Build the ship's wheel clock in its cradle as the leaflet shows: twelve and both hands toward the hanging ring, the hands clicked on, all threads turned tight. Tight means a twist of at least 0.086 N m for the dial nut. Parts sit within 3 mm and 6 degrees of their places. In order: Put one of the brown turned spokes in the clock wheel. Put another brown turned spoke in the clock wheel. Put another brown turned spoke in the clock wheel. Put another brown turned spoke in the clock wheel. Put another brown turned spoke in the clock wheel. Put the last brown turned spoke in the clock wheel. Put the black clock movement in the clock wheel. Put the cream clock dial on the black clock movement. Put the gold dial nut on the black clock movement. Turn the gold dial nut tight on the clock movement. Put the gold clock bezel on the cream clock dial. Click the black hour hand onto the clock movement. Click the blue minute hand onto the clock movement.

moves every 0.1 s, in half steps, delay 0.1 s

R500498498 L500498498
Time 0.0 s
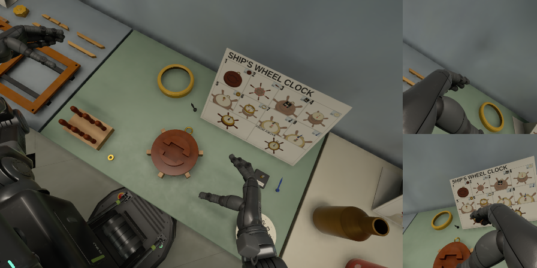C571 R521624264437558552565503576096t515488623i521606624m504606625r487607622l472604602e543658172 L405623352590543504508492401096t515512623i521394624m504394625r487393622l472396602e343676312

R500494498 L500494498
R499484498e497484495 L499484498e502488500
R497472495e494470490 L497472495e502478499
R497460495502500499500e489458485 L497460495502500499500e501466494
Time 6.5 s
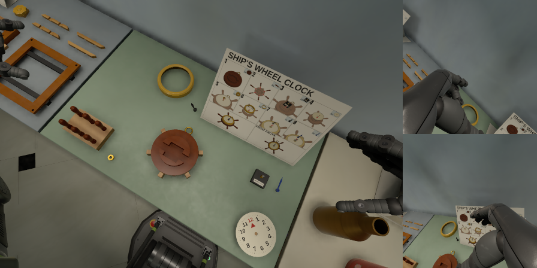C571 R565575261424558531539503592096t515488623i521606624m504606625r487607622l472604602e608606173 L428575311585543531537493408071t515512623i515396624m506456577r490461570l479462562e382627252

Ri499500500m500496500 Lr500500498l501500498
Ri497500500m500476497r500484501l500495502 Lr500500498
Ri496500500m501450480r500456492l502471507 Lr500500498l500500499
Ri495500500m502446456r502438465l506442491
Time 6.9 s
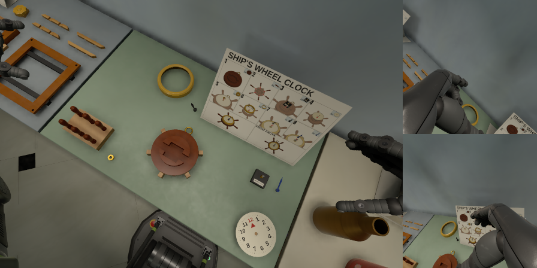C571 R565575261424558531539503592083t515488623i518605624m505566614r487573618l473585608e608606173 L428575311585543531537493408071t515512623i515396624m506456574r490460566l479461560e382627252

Rm502467457r503453448l507442463
Rm501488474l505468455
Rr501497481l501493468
Rm500499495l500500490
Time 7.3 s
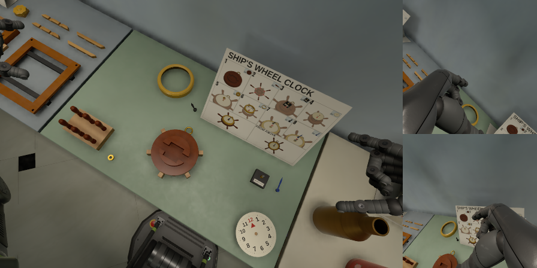C571 R565575261424558531539503592072t515488623i515605624m506544578r490539570l479538563e608606173 L428575311585543531537493408071t515512623i515396624m506456574r490460566l479461559e382627252

Rr500501495l500501495
Rr500500498l501500498
R489506503503500497500t500504501i500490502r500501497l500501498 L501506496503502505500t500496501i500504501
R454522518512500484500t500510502i500484502 L501524494513508516500t500490501i500510501
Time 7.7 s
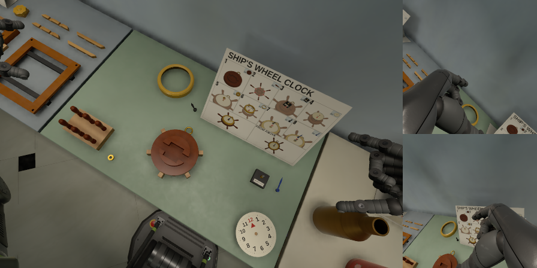C571 R563576262426559532540500592067t515490624i515599625m506544574r490540567l479539560e608606173 L428576311584545531536496407067t515510624i515400626m506456574r490460566l479461559e382628252

R425536529520500476500t500511501i500484501 L500542494521512524500t500488501i500512500
R414542532523500473500t500513500i500489500 L498548493524514527500t500487500i500508499
R418546531521500472500t500510500i500489500 L498550491524516527500t500488500i500508499
R422550530521496472500t500511500i500490500 L499548489524516527500t500487500i500512500
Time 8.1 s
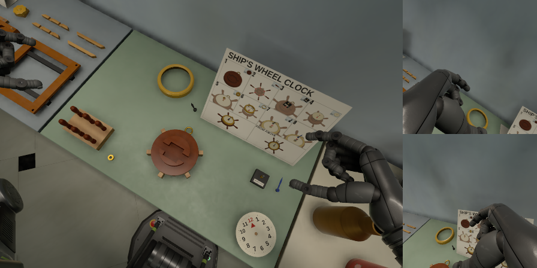C571 R548585268437566540538481591045t515504624i515584626m506544574r490541566l479539560e604612179 L428586310578554531527515405047t515495624i515411625m506456574r490460566l479461559e387637245

R429554528521494472500t500512500i500496500 L500546490524514527500t500487500i500513500
R434556525521492472500t500501500i500498500 L500544490524514527500t500489500i500512500
R439560522521490472500t500513499i501485498m500500498r500500499l500500498 L500546490524514527500t500491500i500505500
R446564519519488472500t500501500i500498500m500499500r500499500l501500500 L499546489524514527500t500498500i500504500
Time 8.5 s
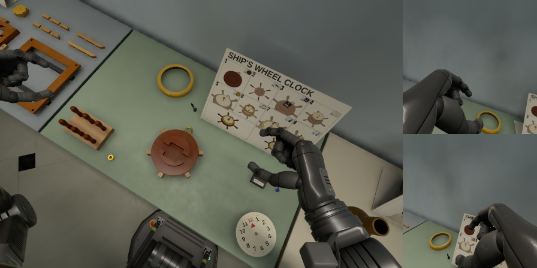C571 R533597274449571547526460588032t515513625i515575625m506544574r490541566l478539559e598620185 L427596308570563533512536407025t515481624i515426625m506456574r490460566l479461559e391646236

R452568517517486471500t500503500 L499544489524514527500t500498500
R457568514517484473500t500499500m500500501r500500501l500500501 L499542489524514527500i500503500
R464570512516482475500 L499540489526514527500t501491498i501510498m500500498r500500498l500499499
R471572509515480475500 L499540489526514527500t500499500i500501500m500501500r499500500l501500500
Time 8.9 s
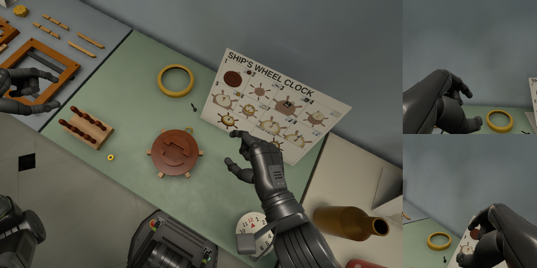C571 R523614278458575551503445583029t515516624i515577626m506543574r490540566l479539560e593628184 L425607306560570540491555417017t516476624i516432624m506456573r490460565l478461559e395652226

R475576508513478474500 L497540489526512527500i499498500m500500501r500500501
R482576506511478474500 L497538489525512525500i499495501l500500501
R486576505511476474500 L497540489527514525500
R491576502508476475500e515484491 L497540487527514525500
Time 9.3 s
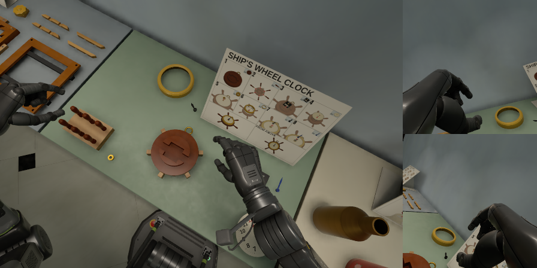C571 R519631280465578551478440577029t515516624i515577626m506544574r490540566l478539560e593630181 L424616304550572548472566430022t515479624i515428625m506456575r490460566l478461560e399655217

R496576501506476477500 L495538486527512525500
R498578500506474477500 L495536488526512527500
R500564498505478481500 L494536490527514525500
R502534499503488488500 L495536488527514525500e521510472
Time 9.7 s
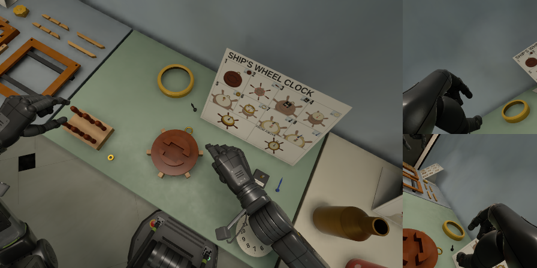C571 R518645280469581549458442570029t515516624i515577626m506544574r490540566l478539560e596625181 L422623302543570556456571445022t515479624i515428625m506456575r490460566l478461560e403658208

L493534488529512526500e523510475
L493532488529512526500e518508476
R502498499 L493532488527514525500e514504477
L493532488527514525500e514504479
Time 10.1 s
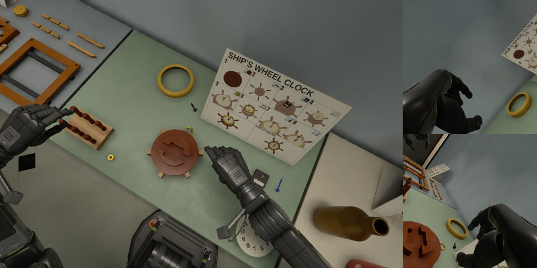C571 R518646279470582549456442569029t515516624i515577626m506544574r490540566l478539560e597624182 L420630300536565567439571465022t515479624i515428625m506456575r490460566l478461560e408659203

L491532487527512523500e515504481
L491532487527512523500
L491530487527512523500
L489528487529514524500
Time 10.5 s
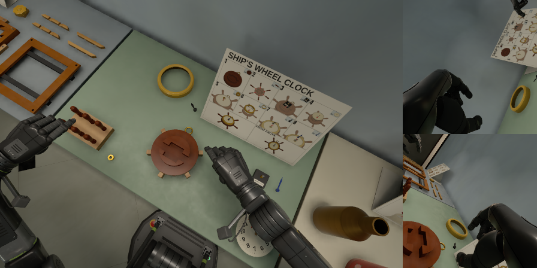C571 R519646279470582549456443569029t515516624i515577626m506544574r490540566l478539560e597624182 L417638297532555578423563487022t515479624i515428625m506456575r490460566l478461560e411660199

L488528489529514524500
L488528489529512524500
L488526489527512523500
L488526489527512523500
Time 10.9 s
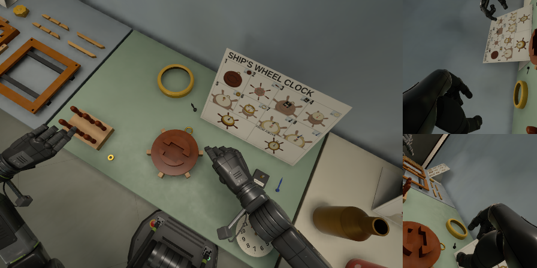C571 R519646279470582549456443569029t515516624i515577626m506544574r490540566l478539560e597624182 L414643295531542585413549507022t515479624i515428625m506456575r490460566l478461560e412660197

L486524488529512524500
L486524488530514522500
L486522488530514522500
L486522490530512522500
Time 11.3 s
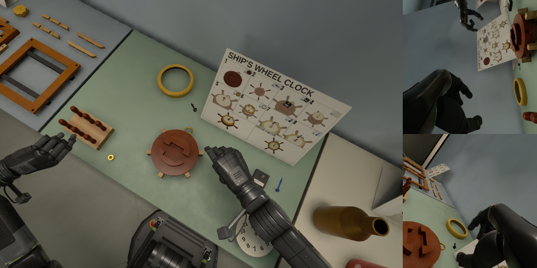C571 R518646279470582549456443569029t515516624i515577626m506544574r490540566l478539560e597624182 L411648293534528590408531525022t515479624i515428625m506456575r490460566l478461560e412660197

L484522490528512521500
L484520488528514521500
L484520488530514522500
L484520490530512522500
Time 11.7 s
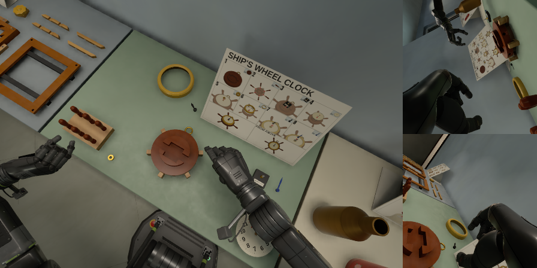C571 R518646279470582549456443569029t515516624i515577626m506544574r490540566l478539560e597624182 L408652290539516591408512537022t515479624i515428625m506456575r490460566l478461560e410659197

L485516492524510518500e482492498
L493506496514506510500e483492494
L500500498e493496496
hold
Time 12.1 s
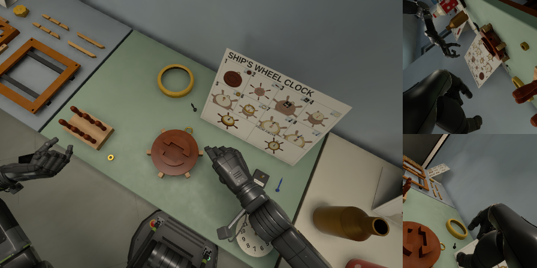C571 R518646279470582549456443569029t515516624i515577626m506544574r490540566l478539560e597624182 L406654289542508590409500542022t515479624i515428625m506456575r490460566l478461560e407658196

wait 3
L504498501
hold
R504498501
hold
hold
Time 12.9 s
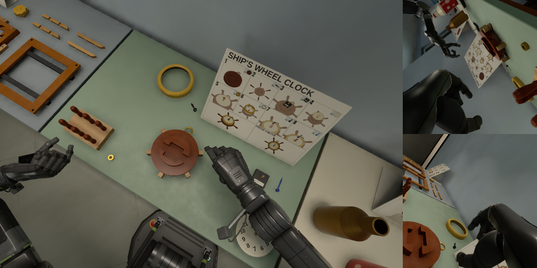C571 R519646280470582549456443569029t515516624i515577626m506544574r490540566l478539560e597624182 L406654289542508590409500542022t515479624i515428625m506456575r490460566l478461560e407658196

L483504510501496513500
L469516517501490521500
L494546509497478514500
L528576497492468498500
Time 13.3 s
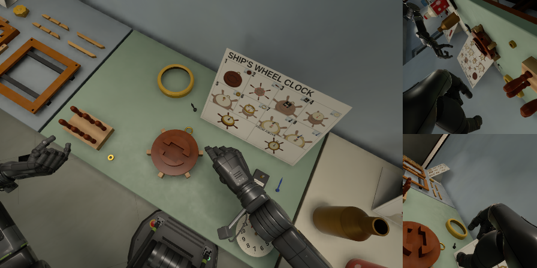C571 R518646280470582549456443569029t515516624i515577626m506544574r490540566l478539560e597624182 L403659292533512593406492535022t515479624i515428625m506456575r490460566l478461560e408658196

L549582496492468490500
L549572502494474490500e565508463
L534552519495484495500e527502484
L515530531e507504512
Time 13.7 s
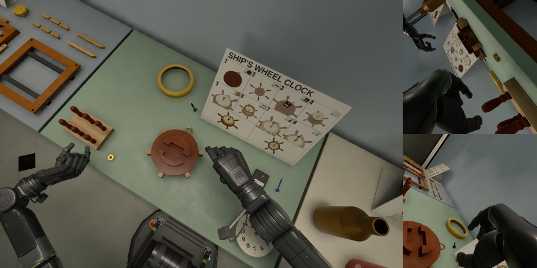C571 R519646279470582549456442569029t515516624i515577626m506544574r490540566l478539560e597624182 L411675294516515598401499516022t515479624i515428625m506456575r490460566l478461560e422661189

L504510524e503506521
hold
hold
L502498499500500500500
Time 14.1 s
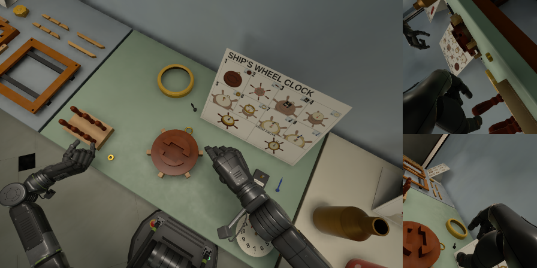C571 R519646280470582549456443569029t515516624i515577626m506544574r490540566l478539560e597624182 L411676296516515598401499516022t515479624i515428625m506456575r490460566l478461560e422662192

L501498502
L503502513
L503504521e510506527
L504504526e528510544
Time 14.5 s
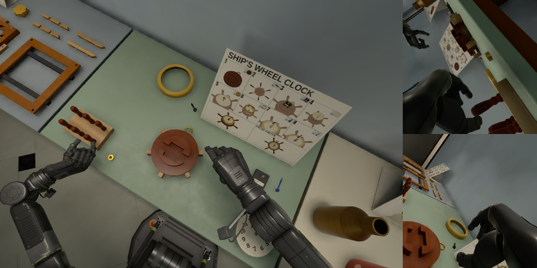C571 R519646279470582549456443569029t515516624i515577626m506544574r490540566l478539560e597624182 L411677299516515598401499516022t515479624i515428625m506456575r490460566l478461560e423662194

R502500500 L506504526500500498500e539510551
L506504516e526506535
hold
hold
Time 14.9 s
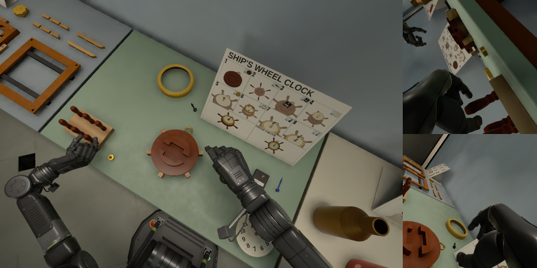C571 R519646280470582549456443569029t515516624i515577626m506544574r490540566l478539560e597624182 L412677302516515598401500516022t515479624i515428625m506456575r490460566l478461560e428664201

Lt500496500i500502500
Lt500494500i500505500
L502498500
Lt500495500i500505500
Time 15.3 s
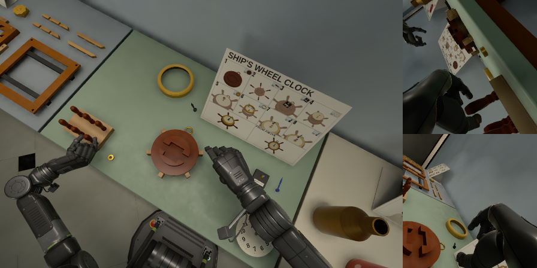C571 R519646279470582549456443569029t515516624i515577626m506544574r490540566l478539560e597624182 L412677301516515598401500516015t515474624i515432625m506456575r490460566l478461560e428664201

Lt500496500i500505500
Lt500496500i500505500
Lt500496500i500505500
Lt499496500i500505500
